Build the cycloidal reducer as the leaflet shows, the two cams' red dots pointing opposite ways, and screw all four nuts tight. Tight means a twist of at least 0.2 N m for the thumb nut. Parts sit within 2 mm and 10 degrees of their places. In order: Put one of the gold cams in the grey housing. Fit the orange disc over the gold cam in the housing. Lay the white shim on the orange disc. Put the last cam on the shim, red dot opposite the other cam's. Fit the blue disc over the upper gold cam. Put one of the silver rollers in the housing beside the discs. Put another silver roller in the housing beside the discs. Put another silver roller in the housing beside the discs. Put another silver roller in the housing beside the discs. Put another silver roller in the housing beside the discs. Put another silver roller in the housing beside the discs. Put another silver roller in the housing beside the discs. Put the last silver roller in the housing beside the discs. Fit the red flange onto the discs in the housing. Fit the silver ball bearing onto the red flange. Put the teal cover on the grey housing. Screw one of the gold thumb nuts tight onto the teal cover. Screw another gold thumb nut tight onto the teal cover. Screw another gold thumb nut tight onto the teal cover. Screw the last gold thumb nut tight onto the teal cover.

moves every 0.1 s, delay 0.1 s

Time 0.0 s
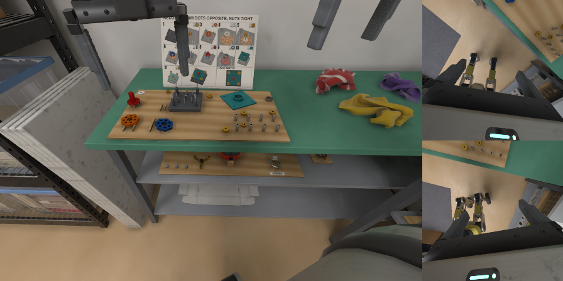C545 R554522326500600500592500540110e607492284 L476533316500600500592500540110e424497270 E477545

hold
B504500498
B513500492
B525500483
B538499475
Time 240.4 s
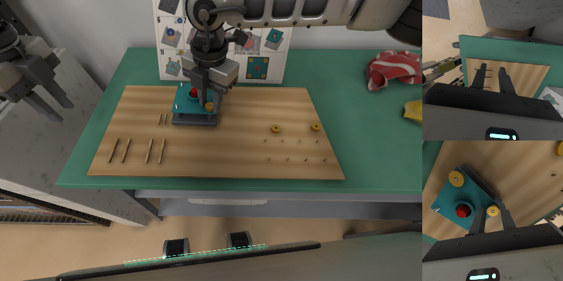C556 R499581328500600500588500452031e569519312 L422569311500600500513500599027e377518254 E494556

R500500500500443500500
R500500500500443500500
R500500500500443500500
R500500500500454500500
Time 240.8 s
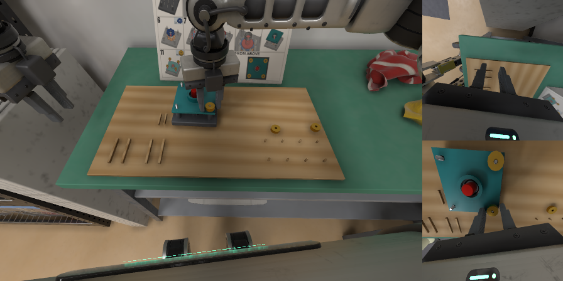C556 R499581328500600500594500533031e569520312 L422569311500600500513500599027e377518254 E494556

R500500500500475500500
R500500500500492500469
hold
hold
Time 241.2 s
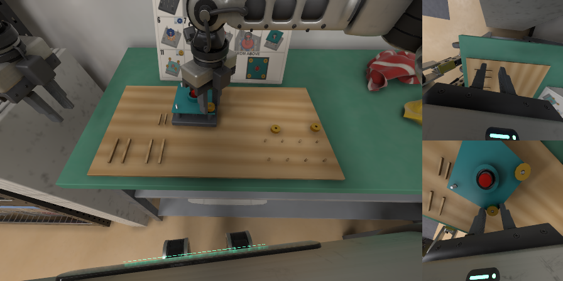C556 R499581328500600500571500570023e569521312 L422569311500600500513500599027e377518254 E494556

hold
R500500500500511500500
R500500500500533500500e498495500
R500500500500550500500
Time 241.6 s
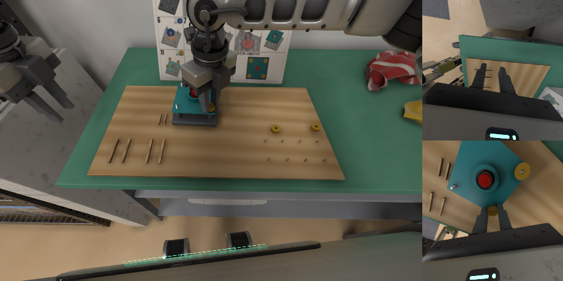C556 R499581328500600500575500566022e569521312 L422569311500600500513500599027e377518254 E494556

R500500500500556500500
R500500500500557500500
R500500500500557500500
R500500500500557500500
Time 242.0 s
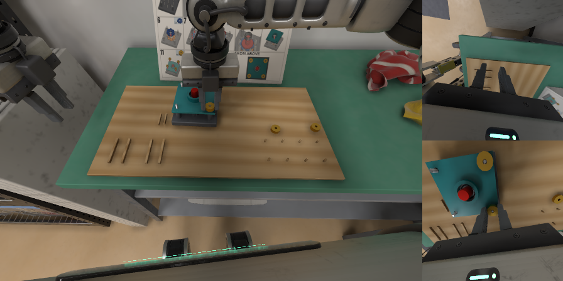C556 R499581328500600500600500494022e569520312 L422569311500600500513500599027e377518254 E494556

R500500500500557500500e497495500
R500500500500557500500
R500500500500557500500
R500500500500557500500
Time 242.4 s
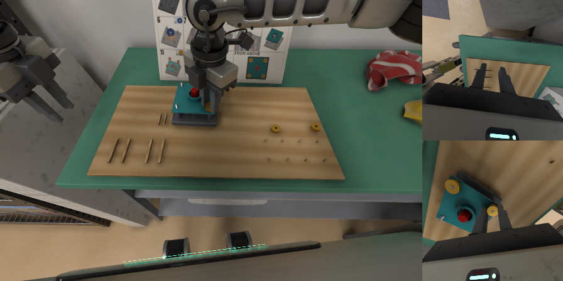C556 R499581328500600500562500422022e569518312 L422569311500600500513500599027e377518254 E494556

R500500500500557500500
R500500500500557500500e500493499
R500500501500557500500
R500500501500557500500
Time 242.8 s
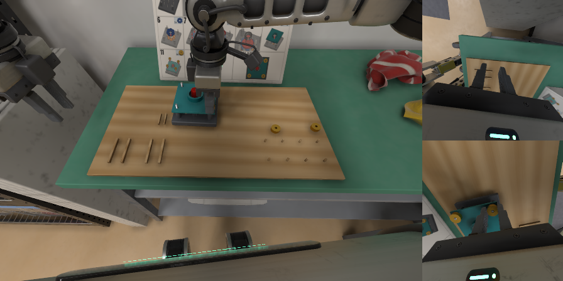C556 R499581328500600500494500400022e569517312 L422569311500600500513500599027e377518254 E494556

R500500501500557500500
R500500501500558500500
R500500501500558500500
R500500501500557500500e499493499
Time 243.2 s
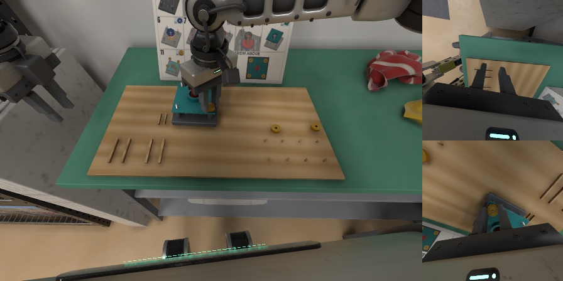C556 R499581328500600500416500446022e568515312 L422569311500600500513500599027e377518255 E494556

R500500501500557500500
R500500501500557500500
R500500501501557500500
R500499501501557500500
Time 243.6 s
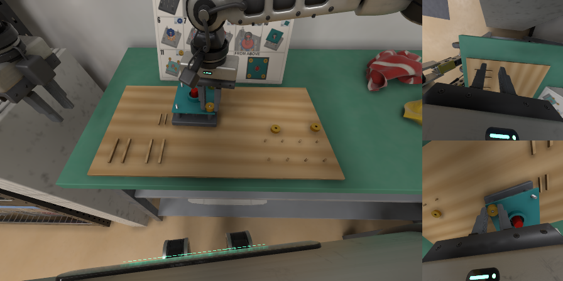C556 R499581328500600499404500527022e568513311 L422569311500600500513500599027e377518255 E494556

R500499501500557500500
R500499501500557500500e497490498
R500499501500557500500
R500499501500547500500
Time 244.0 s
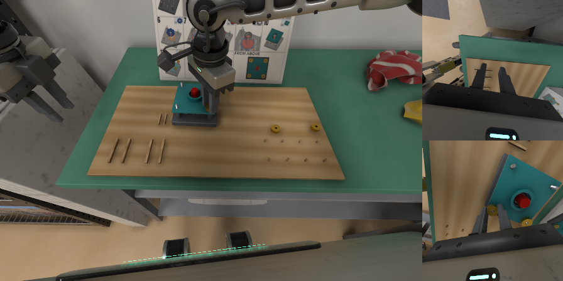C556 R499581328499600500455500589022e567510311 L422569311500600500513500599027e377519255 E494556

R500499501500525500500
hold
hold
hold
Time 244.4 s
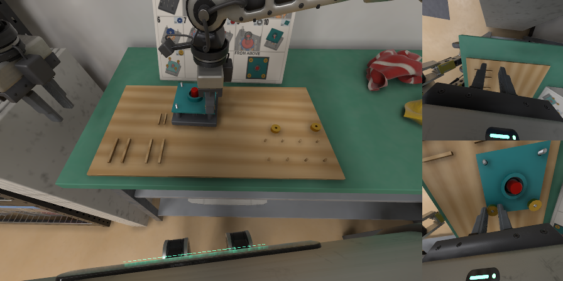C556 R499581328499600500497500600022e567508310 L422569311500600500513500599027e377518254 E494556

R500499501500500500515
R500499501500500500509
hold
hold
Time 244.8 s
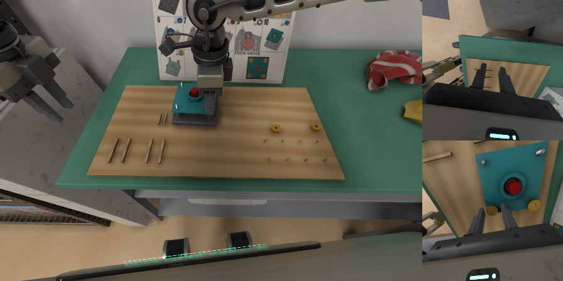C556 R499581328499600500497500600031e567508310 L422569311500600500513500599027e377518254 E494556

R500501499500493500500
R500501499500472500500
R500500500500452500500
R500500500500444500500
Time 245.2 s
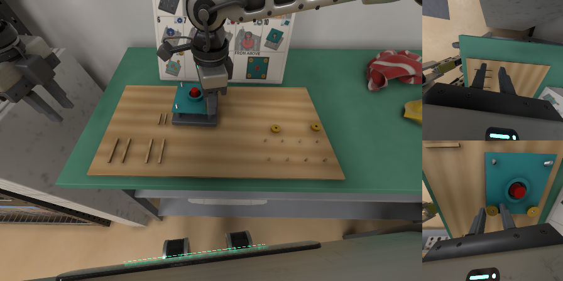C556 R499581328499600500470500595031e567509311 L422569311500600500513500599027e377518254 E494556

R501501500500443500500
R500501500500443500500
R500500500500443500500
R500500500500443500500
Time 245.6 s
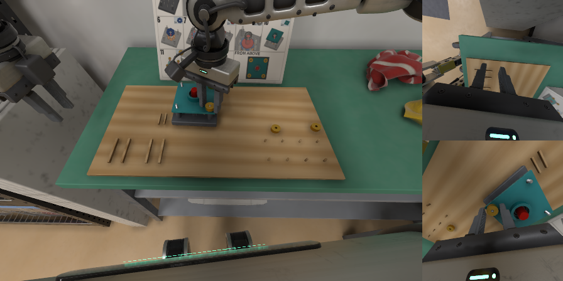C556 R499581328500600499409500542031e568512311 L422569311500600500513500599027e377518254 E494556

R500500500500443500500e501501500
R500500500500443500500
R500500500501443500500
R500500500500443500500
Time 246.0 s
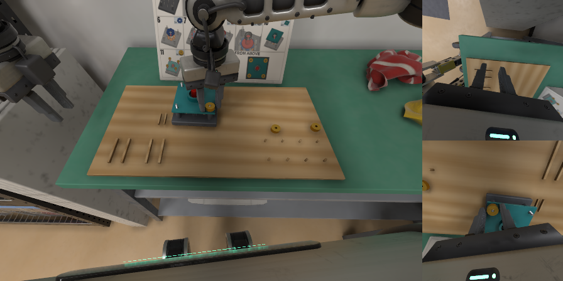C556 R499581328500600499404500470031e568514312 L422569311500600500513500599027e377518254 E494556

R500500500500443500500
R500500500500443500500
R500500500500443500500
R500500500500443500500
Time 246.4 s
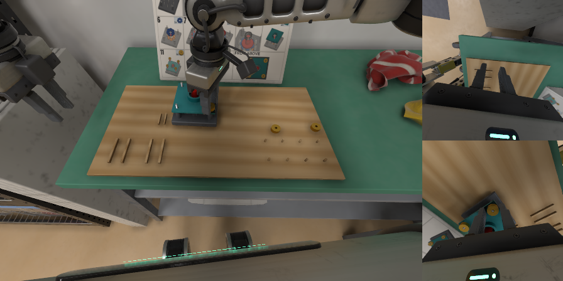C556 R499581328501600500468500405031e568516312 L422569311500600500513500599027e377518254 E494556

R500500500500443500500
R500500500499443500500e501501500
R500500500499444500500
R500500500500444500500
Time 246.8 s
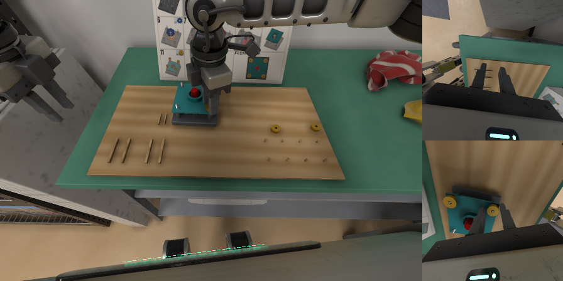C556 R499581328501600500540500408031e569518312 L422569311500600500513500599027e377518254 E494556

R500501500500443500500
R500500500500443500500
R500500500500449500500
R500500500500467500500
